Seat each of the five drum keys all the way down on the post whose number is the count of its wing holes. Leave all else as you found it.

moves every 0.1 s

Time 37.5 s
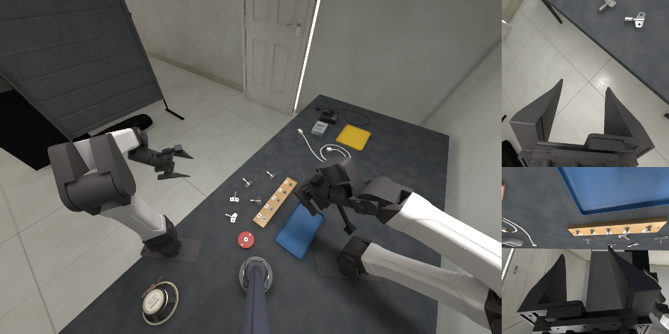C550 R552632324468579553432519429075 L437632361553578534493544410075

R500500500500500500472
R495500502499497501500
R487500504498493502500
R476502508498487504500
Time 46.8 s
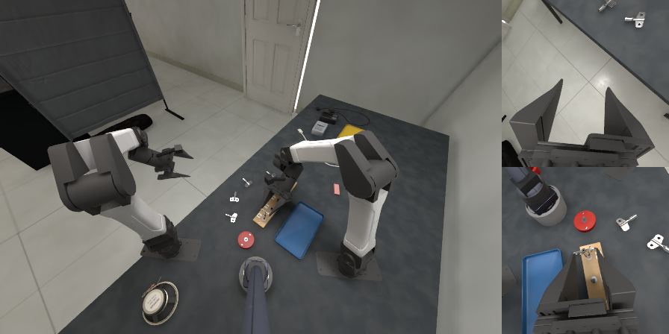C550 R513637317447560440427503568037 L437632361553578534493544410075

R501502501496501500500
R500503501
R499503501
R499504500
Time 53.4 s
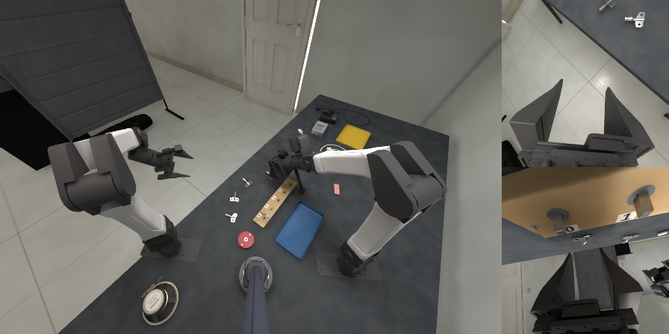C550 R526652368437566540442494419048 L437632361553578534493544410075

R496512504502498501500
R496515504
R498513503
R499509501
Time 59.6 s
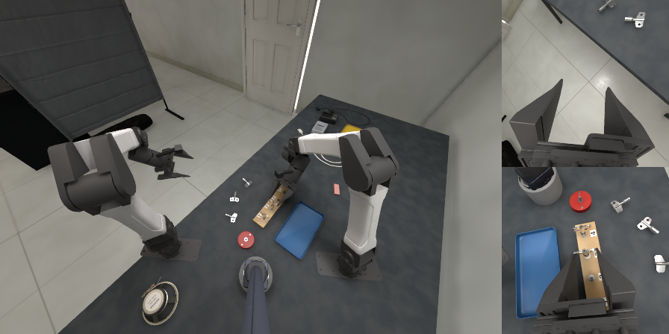C550 R520638327446565446426494567037 L437632361553578534493544410075

R500504502
R499504501
R499504500
R499503501
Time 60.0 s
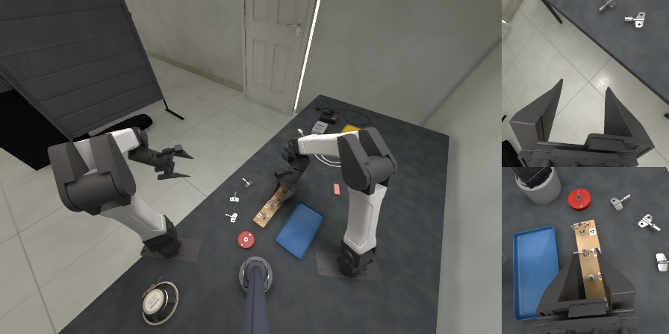C550 R520639327446565446426495567037 L437632361553578534493544410075

R500503501
R500504501
R500505501
R501506501
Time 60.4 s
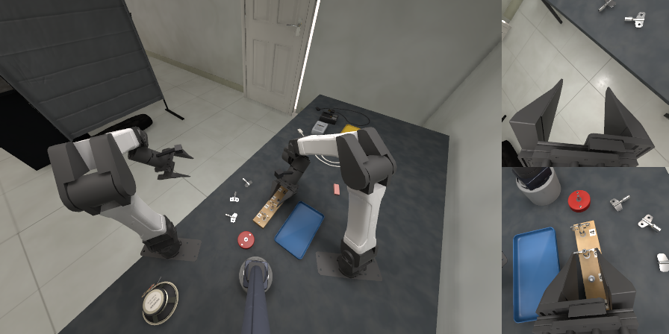C550 R520640327445564446427495568037 L437632361553578534493544410075

R500508501
R500509500502499499500
R500509499
R500509499502499498500
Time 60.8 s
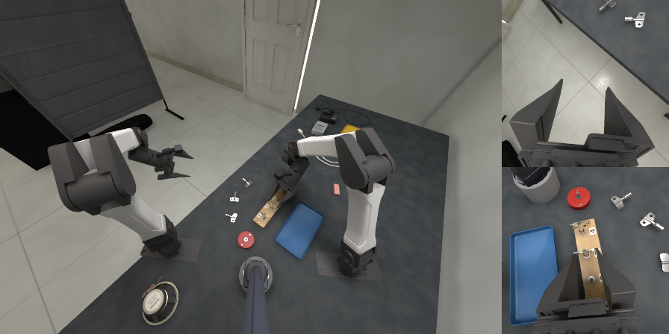C550 R520642327446564446426495568037 L437632361553578534493544410075

hold
hold
hold
R500504501501500499510 L508499500501501504477
R501502501501500499508 L516498500501503509500
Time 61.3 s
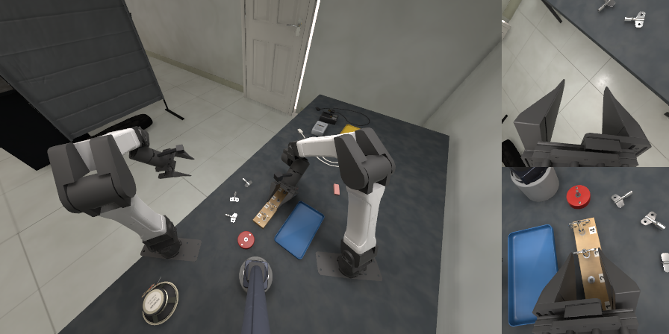C550 R520643327446565446426494567047 L439631361551579534491544411058

R503493504 L524499499501504515500
R507482505500501500500 L529502499502505518500
R515475500500506501500 L533504498502506520500
R525475492500512500530 L533506498502506520500
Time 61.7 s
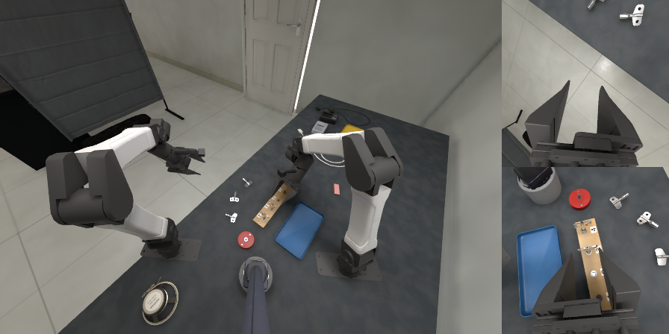C550 R524637327444565449430494571045 L450632360534588532474542413052

R531478487499516500500 L534507497502506521500
R533482484499518500500 L534507497503506521500
R533485484499519501500 L534506498503506521500
R532487485499518501500 L532506498503506520500
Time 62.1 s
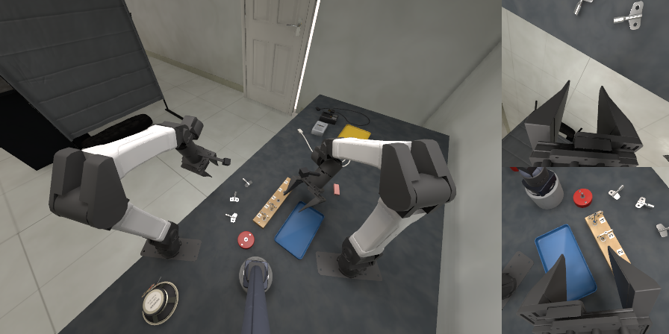C550 R536631322434565464448494585075 L463635359512593534457535417052

R526490487499515500500 L533506497503506520500
R520492490499512501500 L533507496502506520500
R512495493 L533507497502506520500
R506497496500503501500 L533508497502506520500
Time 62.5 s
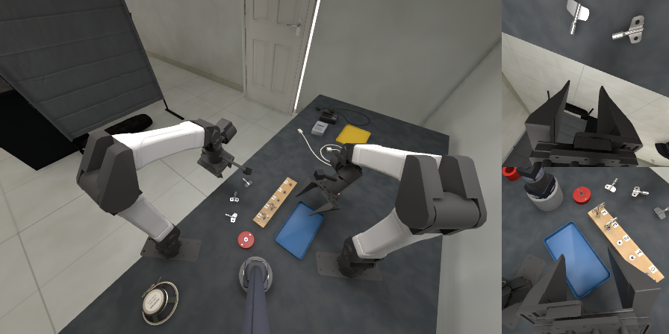C550 R543628319429565472460495591075 L476637358491593537442525422052

R502498498500501500500 L534508496502506521500
R501498498 L534508496502506521500
L533508497502506521500
L533508498502506520500
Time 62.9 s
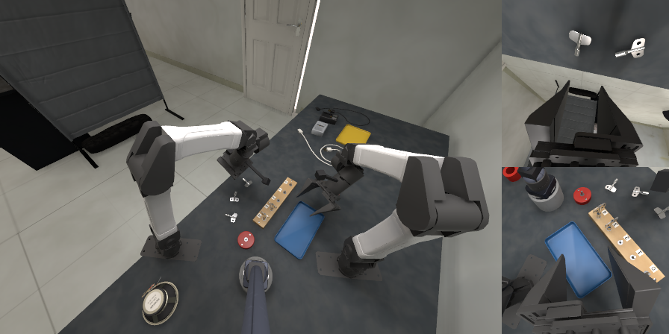C550 R543628319429565473460495592075 L487640357472587540433512427052

L528509498502505517500
L521509499502504513500
L512507500501502508500
L506505500
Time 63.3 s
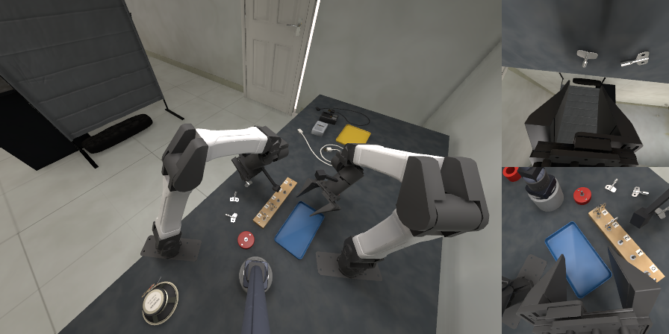C550 R543628319429565473460495592075 L496643357460581543428501431052

L502503500500500502500
L500501501
hold
hold
L500509500501500499500
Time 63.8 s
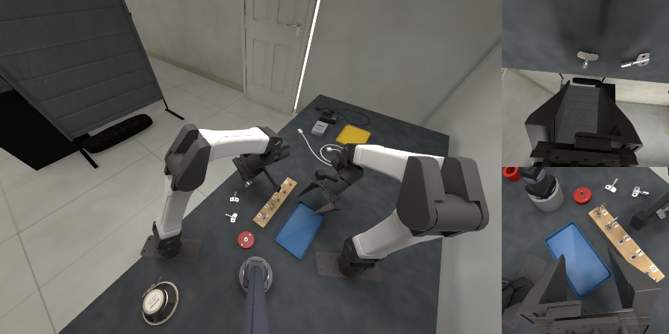C550 R543628319429565473460495592075 L497644357459580543427500431052

L501517500501500498500
L501523500501500497500
L502524500500501497500
L501523500
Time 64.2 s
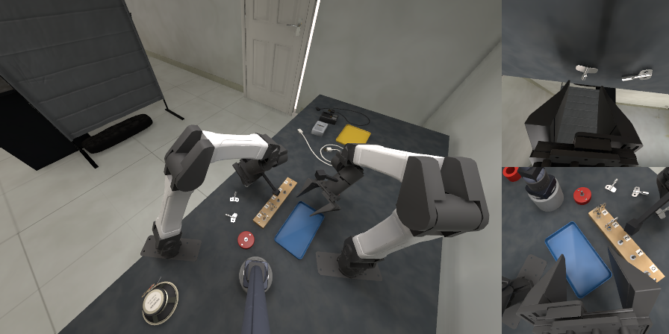C550 R543628319429565473460495592075 L497652357461581544427503431052

L501520500
L500516500
L500511500
hold
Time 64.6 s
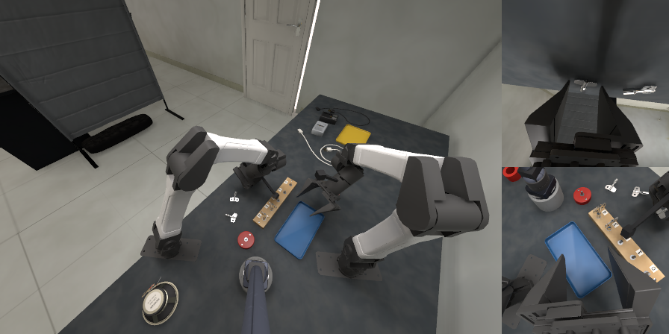C550 R543628319429565473460495592075 L497657357462581544427503432052

hold
L500502499
hold
L500502500499500500460
L500502500499500500460
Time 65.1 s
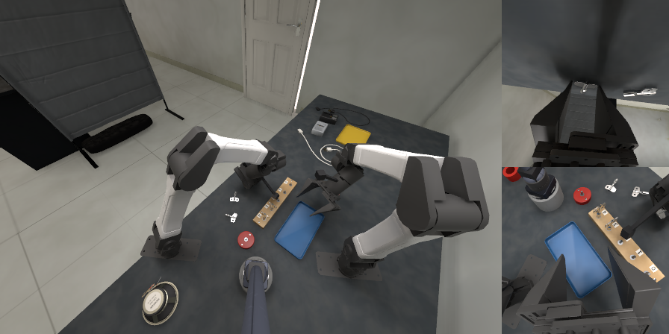C550 R543628319429565473460495592075 L497658357462581544427503432037

L500502499499500500460
L500502499500500500490
L499501499499500500490
L499497499499500500490
L499492499
L500485499
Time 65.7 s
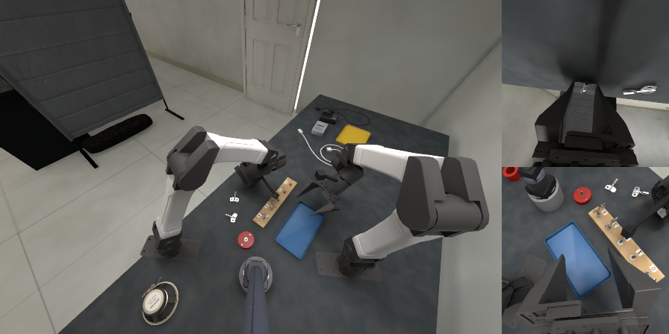C550 R543628319429565473460495592075 L497656357462581544427503431037

L500481499
L500485499
hold
hold
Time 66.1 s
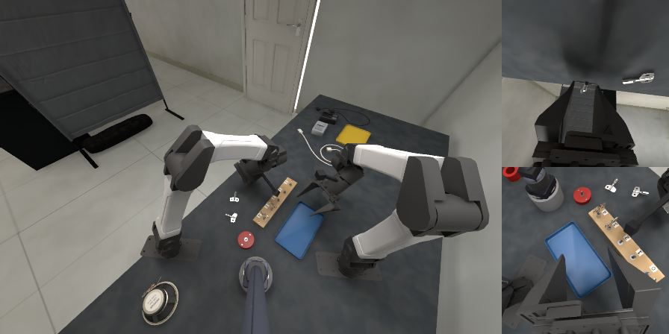C550 R543628319429565473460495592075 L497652357462581544427503431037

hold
L505495498496500496500
L511491498493500493500
L516490498489500489500
L519490497486500486500
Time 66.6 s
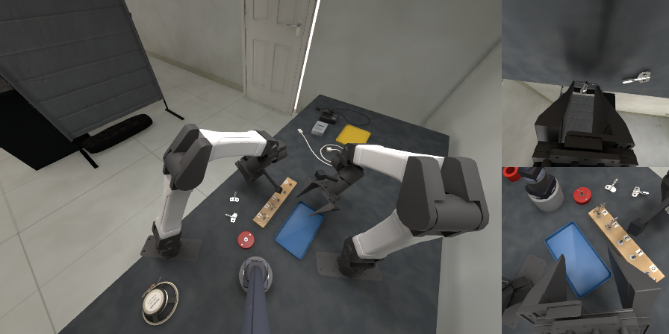C550 R543628319429565473460495592075 L500649357469587538428504431037

L521491497485499485500
L522492497484499484500
L522492497484499484500
L522492496484500485500
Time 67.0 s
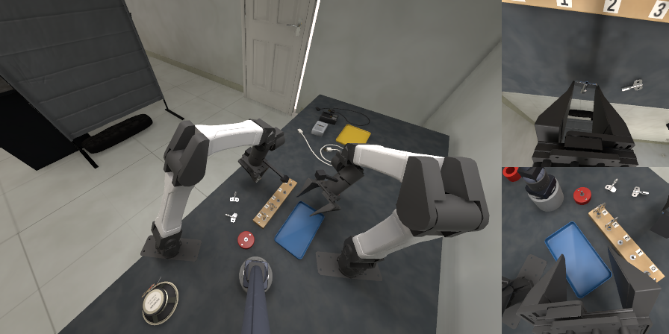C550 R543628319429565473460495592075 L509646356488597519430506429037

L521491497485500485500
L521492497485499484500
L521492497484499484500
L521492497484499485500
